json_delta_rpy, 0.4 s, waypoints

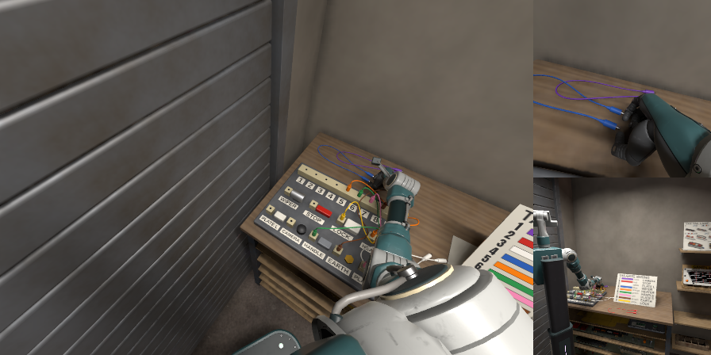R 440 -648 859, 39 14 -91, 35 -94 1, 11, tips 18 28 107, 18 66 108, 7 43 74, -10 40 66, -21 39 59. Base. Head -25 52. Camera 120 -38 1594, 56 -26 -79, -42 -91 0

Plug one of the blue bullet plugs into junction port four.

{"arm": {"position": {"x": 17.6, "y": 8.8, "z": -10.3}, "rotation": {"roll": 2.3, "pitch": -6.8, "yaw": -0.5}, "thumb": {"thumb_x": 0.6, "thumb_y": -0.7, "thumb_z": 0.2}, "index": {"index_x": 0.0, "index_y": -0.1, "index_z": -0.1}, "middle": {"middle_x": 0.0, "middle_y": 0.0, "middle_z": 0.1}, "ring": {"ring_x": -0.1, "ring_y": 0.0, "ring_z": -0.1}, "little": {"little_x": 0.2, "little_y": 0.0, "little_z": 0.1}}, "base": {"forward": 0.1, "left": 0.0, "turn_left": 0.0}, "head": {"pan": 0.1, "tilt": 0.0}}
